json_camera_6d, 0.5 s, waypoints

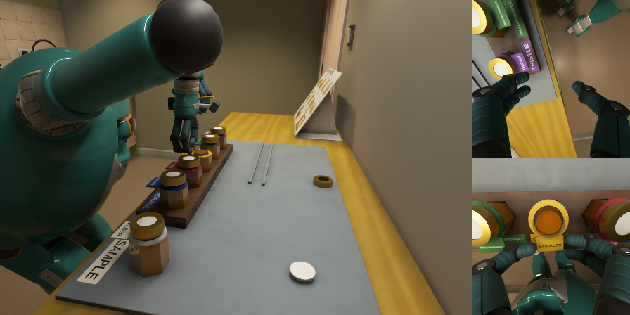R -123 -19 730, -3 94 33, -15 33 -93, 40, tips 0 -30 130, 12 27 131, -12 27 131. L -144 -162 913, -2 93 37, -88 -19 44, 65, tips 0 42 145, 12 -40 146, -12 -40 146. Base. Camera 330, 2 -93 -36
{"right": {"position": [-0.123, -0.019, 0.730], "rotation": [0.988, 0.075, -0.133, -0.151, 0.327, -0.933], "gripper": 0.040, "thumb": [0.000, -0.030, 0.130], "index": [0.012, 0.027, 0.131], "middle": [-0.012, 0.027, 0.131]}, "left": {"position": [-0.144, -0.162, 0.913], "rotation": [-0.476, 0.314, -0.821, -0.879, -0.194, 0.436], "gripper": 0.065, "thumb": [0.000, 0.042, 0.145], "index": [0.012, -0.040, 0.146], "middle": [-0.012, -0.040, 0.146]}, "base": [0.000, 0.000, 0.000]}

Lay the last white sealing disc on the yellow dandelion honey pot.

{"right": {"position": [-0.077, -0.033, 0.650], "rotation": [0.975, 0.100, -0.199, -0.221, 0.323, -0.920], "gripper": 0.045, "thumb": [0.000, -0.032, 0.130], "index": [0.012, 0.031, 0.131], "middle": [-0.012, 0.031, 0.131]}, "left": {"position": [-0.144, -0.162, 0.913], "rotation": [-0.476, 0.314, -0.821, -0.879, -0.194, 0.436], "gripper": 0.065, "thumb": [0.000, 0.042, 0.145], "index": [0.012, -0.040, 0.146], "middle": [-0.012, -0.040, 0.146]}, "base": [0.000, 0.000, 0.000]}
